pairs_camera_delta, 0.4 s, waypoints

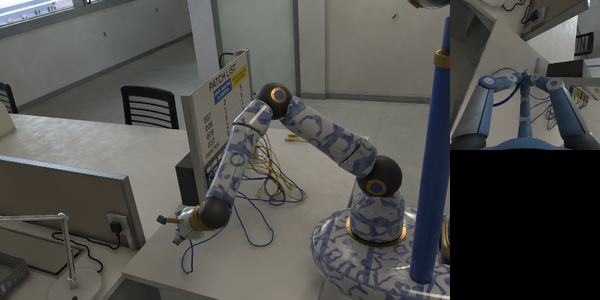R -125 226 1187, -40 31 86, 46 -75 48, 4, tips 0 -13 145, 3 1 141, -12 8 145. Base. Camera 938, -12 -87 -47

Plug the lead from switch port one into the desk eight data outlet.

position x=+1 y=-16 z=-8 rotation rx=-2.2 ry=-22.1 rz=-11.5 grip=-1 thumb thumb_x=-1 thumb_y=+20 thumb_z=-12 index index_x=-6 index_y=-4 index_z=-4 middle middle_x=+22 middle_y=-23 middle_z=-21 | base forward=+0 left=+0 turn_left=+0.0
